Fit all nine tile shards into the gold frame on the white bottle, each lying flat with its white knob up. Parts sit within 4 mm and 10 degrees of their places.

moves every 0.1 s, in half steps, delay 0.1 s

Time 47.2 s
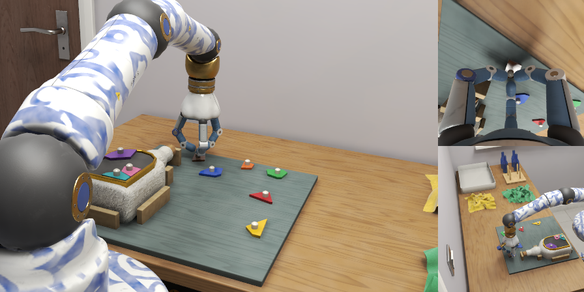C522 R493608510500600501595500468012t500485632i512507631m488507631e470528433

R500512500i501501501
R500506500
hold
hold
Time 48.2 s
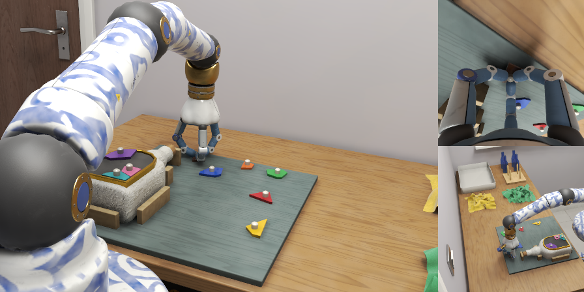C522 R493610510500600501595500468008t500487632i510506632m490506632e470530434

Rt500508496i492495494m508496494
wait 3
R500486500
R501472498500498500500
R497460495500494500500
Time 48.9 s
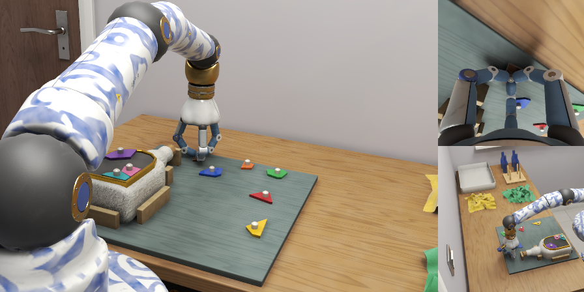C522 R493609510500600501595500468007t500488632i510506632m490506631e470529434

R494456490500486500500
R488456476500470500500
R483458464501452498500
R478460452499432498500
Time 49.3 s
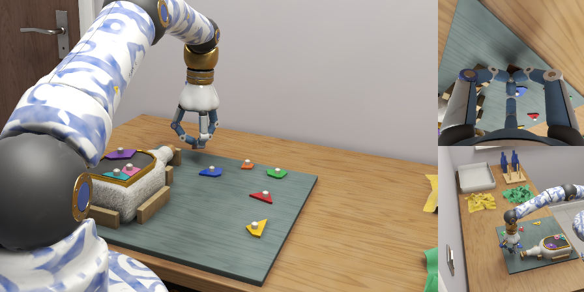C522 R491599507500600502599500486007t500488632i510506632m490506631e468517428

R474462445498414499500
R473466442498408499500
R471470440498406499500
R472472438498404499500
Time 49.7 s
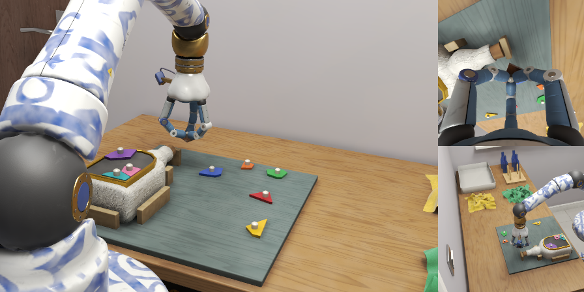C522 R486592495501600501588499548007t500488632i510506632m490506631e467501418

R472474438498402499500
R472478438496404499500t500506496m506495495
R470480436496404499500
R472482436496404501500
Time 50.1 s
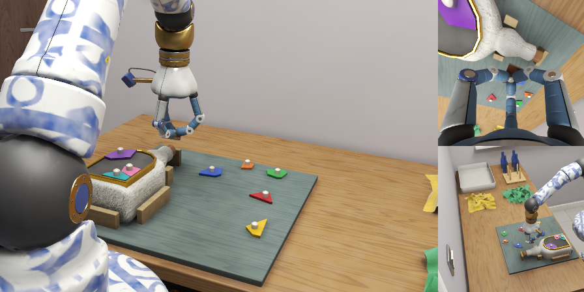C522 R479587481502600500532499595007t500488632i510506632m490506631e468489405

R472484436496404501500
R471490440498406501500
R471494440496406501500
R476498445496410501500
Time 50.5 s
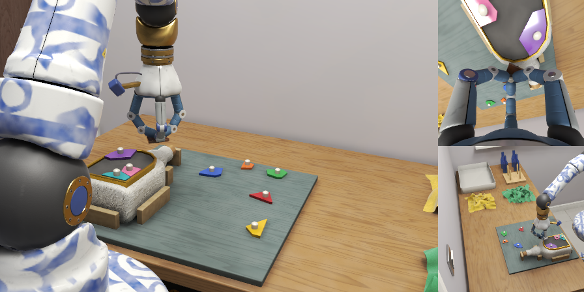C522 R473584467502600500460501592007t500488632i510506632m490505631e468482394

R479504455496420501500
R484512467498440501500
R490516476498460501500
R496518486498480501500
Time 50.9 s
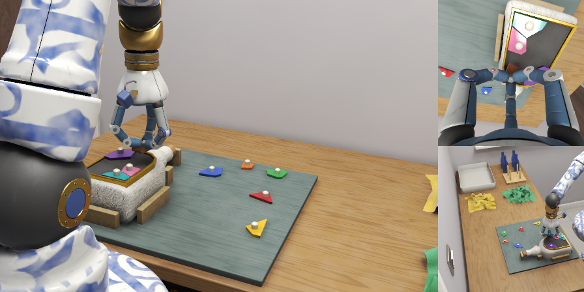C522 R469586458502600499418503558007t500488632i510506632m490505631e468480389

R497518495
R498512499500498500500
hold
hold
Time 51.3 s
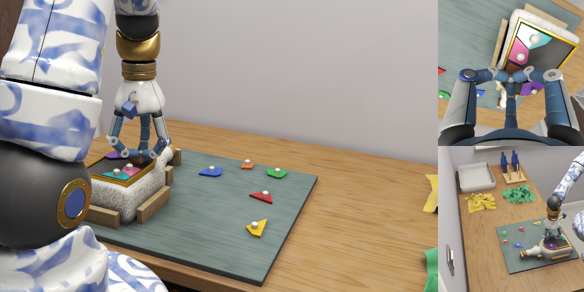C522 R468589456502600498415503552007t500488632i510506632m490505631e468480390

hold
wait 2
R502504501
R502506501
R502508499
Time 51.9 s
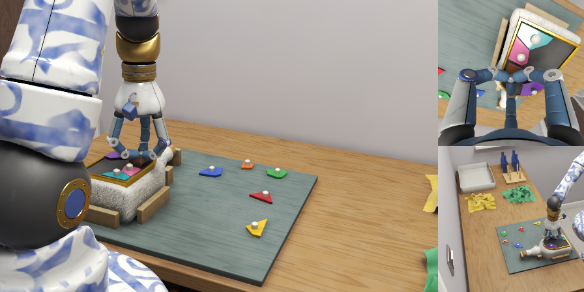C522 R468590457502600498415503552007t500488632i510506632m490505631e469481391

R501508498
R500508500
R500506500
R502506499
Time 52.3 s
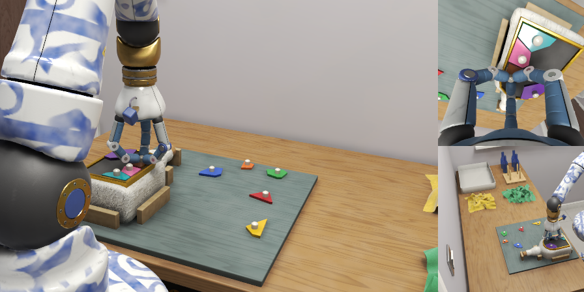C522 R468591456502600498415503552007t500488632i510506632m490505631e469481391

R503506497
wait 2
R501500498t500504498i495496497m505496497
R501498498t500501499i498498499m502499499
Rt500499500i501500500m499500500
Rt500499500i501501500m499501500
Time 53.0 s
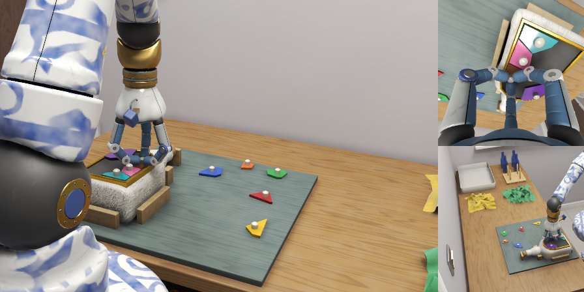C522 R469592456502600498415503552008t500487632i510506632m490506632e469481391

R500498500t500499500i502501500m498501500
R500496500t500498500
R500492500t500497499i502501499m498501499
R500488500i502501500m498501500
R500482500t500498500
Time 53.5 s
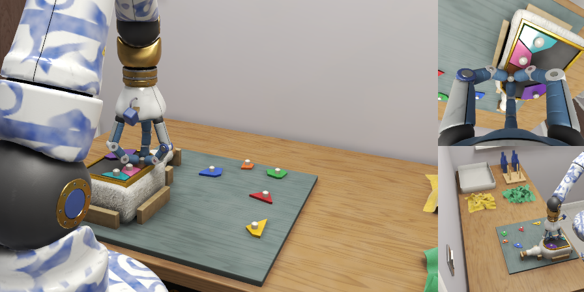C522 R469590456502600498415503552014t500484632i513508631m487507631e469481391

R500478500i502501501m498501501
R500478500
R500478500m499501501
hold
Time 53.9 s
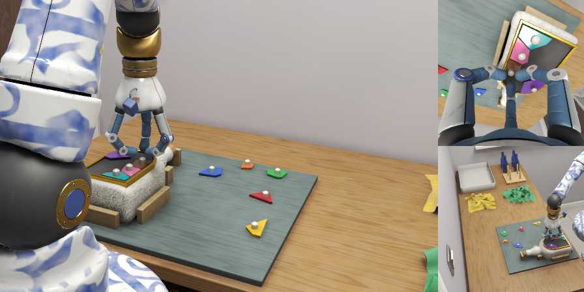C522 R469586456502600498415503552018t500483632i514509632m485508632e468479388

R500496500
hold
hold
R500488500
